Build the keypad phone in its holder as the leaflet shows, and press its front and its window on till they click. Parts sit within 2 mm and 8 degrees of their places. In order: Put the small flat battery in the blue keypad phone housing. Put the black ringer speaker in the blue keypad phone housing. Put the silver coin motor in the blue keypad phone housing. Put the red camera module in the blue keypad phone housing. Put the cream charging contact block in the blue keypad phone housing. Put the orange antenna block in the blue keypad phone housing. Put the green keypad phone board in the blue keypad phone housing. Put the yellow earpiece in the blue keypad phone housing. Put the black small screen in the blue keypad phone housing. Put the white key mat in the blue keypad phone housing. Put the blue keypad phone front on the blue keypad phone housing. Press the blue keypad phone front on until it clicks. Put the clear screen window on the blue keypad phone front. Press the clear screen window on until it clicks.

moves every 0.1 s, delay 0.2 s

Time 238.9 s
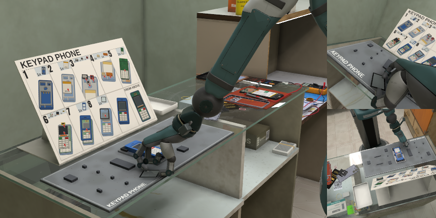C521 R491638492486597479415499552020t516522606i517570607m507544568e573515481

R499492504500500500500t501504500i500496501
Rt501504500i500496500
R500500501500500500500t501503500i501495500
R500500500t501503500i501495500
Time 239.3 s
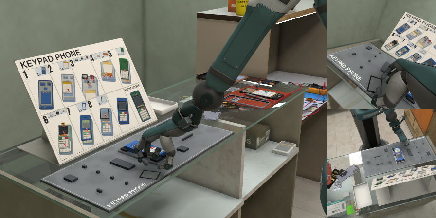C521 R491634493485597479415498552014t517526606i517566608m507544572e576513480

Rt500503500i500495500
Rt500503500i500495500
Rt500503500i501495500
Rt500503500i501495500
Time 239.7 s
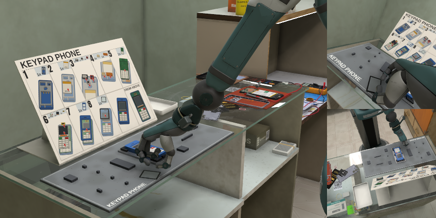C521 R491634493485597479415498552007t518530606i518560608m507544574e576513480

Rt500504500i501495500
Rt500504500i500495500
Rt500504500
Rt500493500i498513500
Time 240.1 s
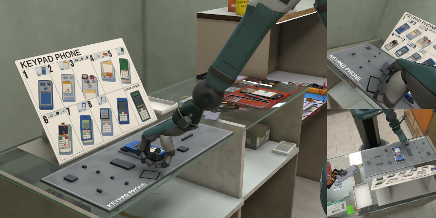C521 R491634493485597479415498552001t518533606i519555608m507544574e576513480

R500499500t498482500i497522499
R500498500t497481502i497525500
R500498500501499500500t498487502
R500498500502497499500t500494500
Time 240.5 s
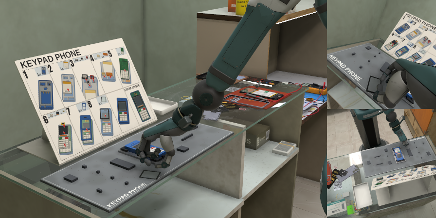C521 R491634493485597479415498552010t517529607i518563608m507544574e576513480

R499498499504495498500t500497499
R498499499506492497500
R498499499508489496500t500499500
R498499498509487496500
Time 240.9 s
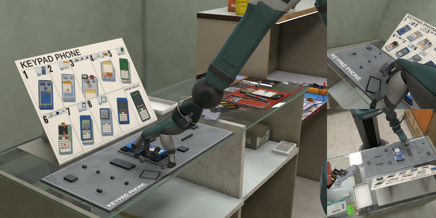C521 R491633493486597480413498550030t516516608i516579608m507544574e577513480

R498500498509488496500
R498500499507490497500
R498500499505493498500
R499500499503495499500
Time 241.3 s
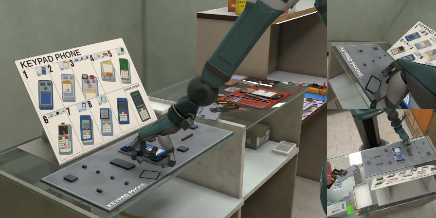C521 R490633493495599491406498533032t516515608i516579608m507544574e576513480

hold
hold
hold
hold
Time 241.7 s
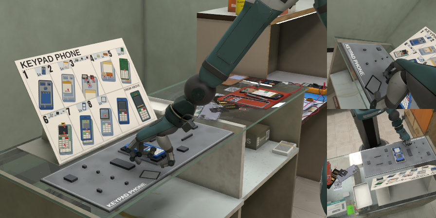C521 R490633493497600496403498526032t516515608i516579608m507544574e576513479

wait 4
R500500499
R499503497
R499506496
R499510497
R500512498
R500511499500500500500
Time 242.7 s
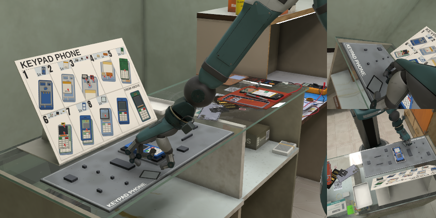C521 R489633492497600496403498525032t516515608i516579608m507544574e575514479

R500508499
hold
R500501500
hold
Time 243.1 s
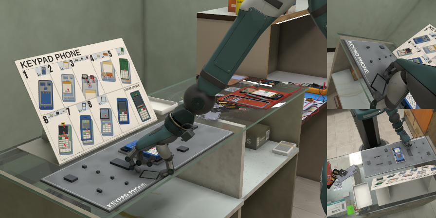C521 R489638491497600496403498525032t516515607i516579608m507544574e572516480

hold
R500502500t501505499i501495499
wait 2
Rt501505500i501495500
Rt500499500
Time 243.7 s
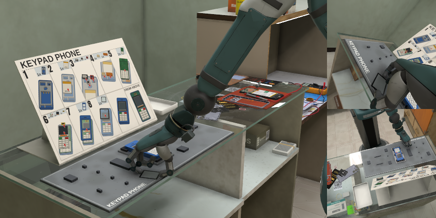C521 R489638491497600496403498525027t516518607i516575607m507544574e571516480

Rt500499500i500496501
Ri500496501
Ri500495500
Ri500495500
Ri501495500
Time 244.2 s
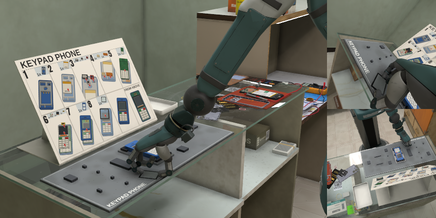C521 R489639491497600496403498525023t516518606i517569607m507544574e571516480

Ri501495500
Ri501496500
Ri500496500
Ri500496500
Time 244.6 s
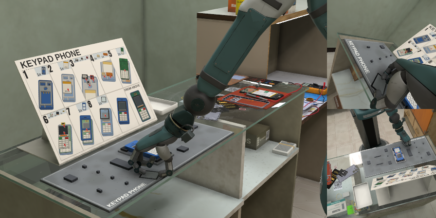C521 R489639491497600496403498525021t516518606i518563607m507544574e571516480

Ri500496500
Ri501496501
R500501500i501496501
Ri500496500
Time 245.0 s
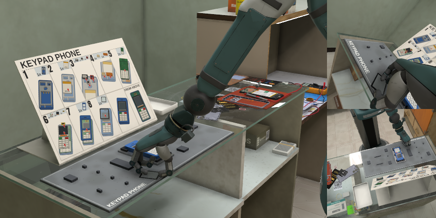C521 R489639491497600496403498525018t516518606i518559607m507544574e571516480

Ri500495500
Rt500501500i499500500
Rt500503499i500499499m500500499
Rm500500497
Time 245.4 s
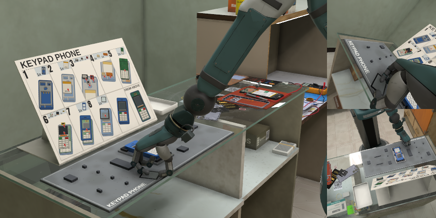C521 R489638491497600496403498525016t516518607i519554608m507544574e571516480

hold
Rt500500501i499505501
R500500500t500497501i498517502m499500501
Rt499495502i497523502m499500502
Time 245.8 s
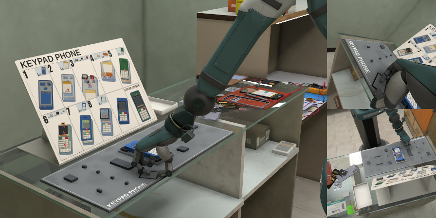C521 R489639491497600496403498525014t516520606i519553606m507544571e571516480

R500500500i497522501
Rt499496501i498517500m500500502
Rt499497501i499511500
Ri499507500
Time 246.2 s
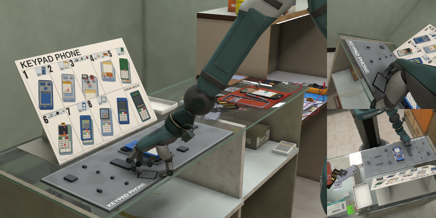C521 R489638491497600496403498525029t516517607i516577608m506544573e571516480

Rt500497500i500499500
R500501500i500495500
R501499500t500496500
R501497500i500497500
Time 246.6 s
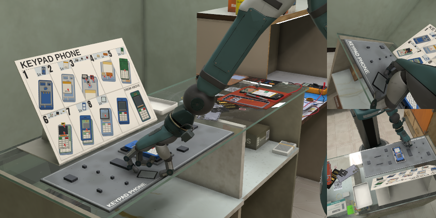C521 R489638491497600496403498525033t515516607i515583608m506544574e572516480

R500494500
R500491501t500501500i500499500
R500488501t500502500
R501489502
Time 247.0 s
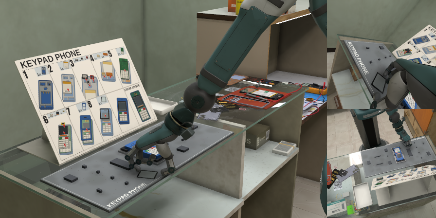C521 R489637491497600496403498525034t515513608i516579608m506544574e572515479

R501492503
R501496503
R501499503
hold
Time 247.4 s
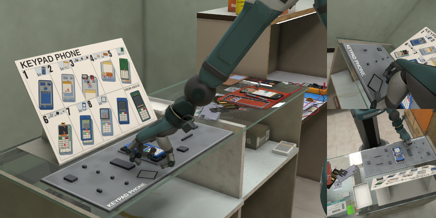C521 R490633492497600496403498525032t515514608i516579608m506544574e575514479

R500500501500500500500
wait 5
R499500500500499500500
R498501499501499500500
R496504498501498500500
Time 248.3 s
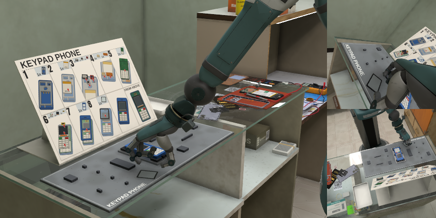C521 R490633493497600496403498526032t515515608i516579608m506544574e576513479

R495507497501498500500
R496510498501498499500
R497511498
R499511499500499500500
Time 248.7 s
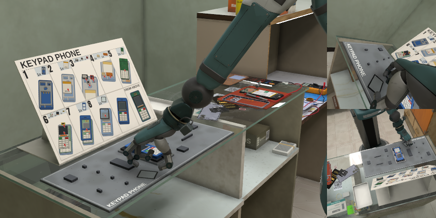C521 R488635492498600498403498523032t515515608i516579608m506544574e574515479

R500509499
R500504500
R500502500
Rt501500500
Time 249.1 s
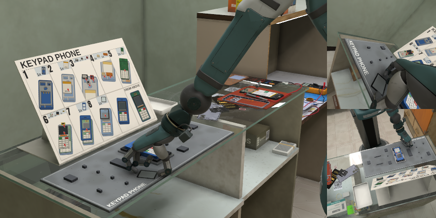C521 R488638492498600498402498522032t515515607i516579608m506544574e571517480

hold
Rt502504499i501495499
Rt501505499
hold
R500502500t501505500i501495501
Rt500501500i500500501
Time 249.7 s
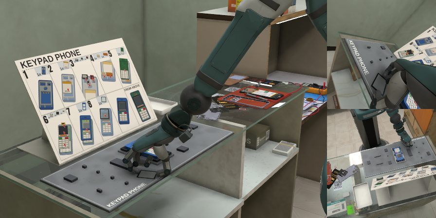C521 R488639492498600498402499522026t516518607i517575607m506544574e570517480

Rt500502500i500498500m500500499
Ri500498499m500500497
hold
Rm500500497
hold
R500502500500500500500m500500497
hold
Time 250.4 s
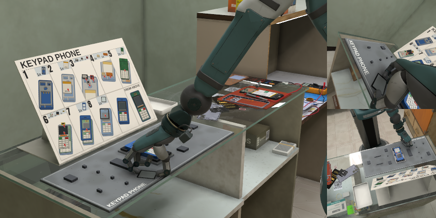C521 R488639491498600498402498522026t516518607i517575607m506544570e570517480

hold
R500500500
R500498500
R500495500
R500491501t500502499i500499500
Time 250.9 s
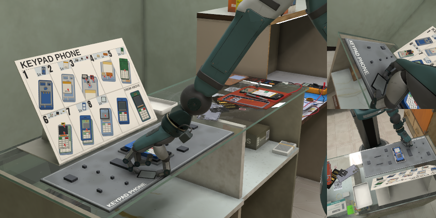C521 R488638492498600498402498522025t516519607i517573607m506544568e570517480

R500489502i500499500
R499488503500501500500t501503500i501496501m500500506
R499492503t501504501i500496501
Rt501504500i500496500m500500505
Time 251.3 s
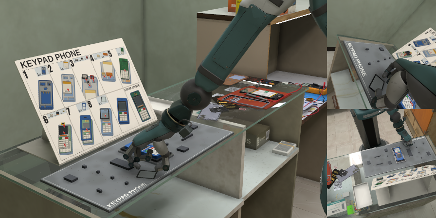C521 R488635492498600498402498522021t516521606i517572607m506544568e573515479

Rt500503500i500495500
Rt500503500i500495500
Ri500495500
Rt501503500i501495500
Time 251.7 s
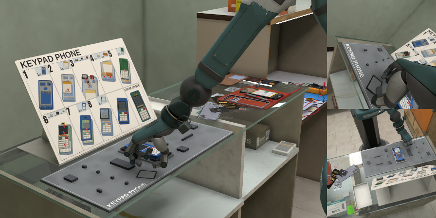C521 R487633493498600498403498523014t517526606i517566608m506544574e574515479

Rt501503500i501495500
Rt501503500i501495500
Rt500504500i500495500
Rt500504500i500495500
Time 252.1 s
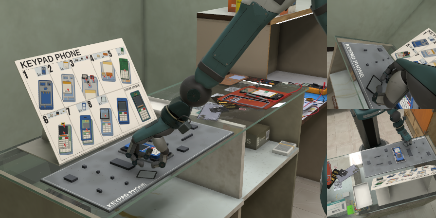C521 R487633493498600498403498523009t518529607i518561608m506544574e574515479

Rt500504500i501495500
Rt500504500i501495500
Rt500504500i501496500
hold
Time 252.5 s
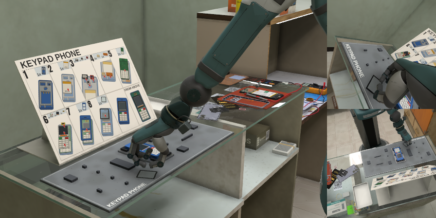C521 R487633493498600498403498523000t518534607i519555608m506544574e574515479

Rt499489499i498516499
Rt498479500i497525499
Rt497482501i497523499
Rt499489501
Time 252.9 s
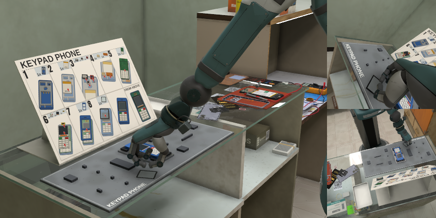C521 R487633493498600498403498523006t517531607i519560608m506544574e574515479

Rt500496500
R500500499
R500500499500499499500
hold
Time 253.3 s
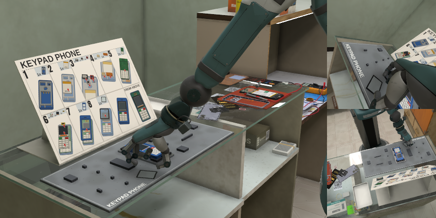C521 R487633493498600498403498523030t516516608i516578607m506544574e574515479

hold
R500500499500499500500
hold
R499500499501499499500
hold
